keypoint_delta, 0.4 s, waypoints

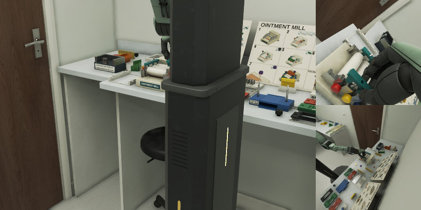R 68 399 1680, 11 97 22, -86 -2 50, 11, tips 19 42 148, 31 72 150, 8 71 150, -14 52 67. Base. Camera 533, 0 35 94, 100 1 0

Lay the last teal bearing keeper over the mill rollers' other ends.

R501505500490500507509500497t501517494i499492497m500490496r500500500 B500500500
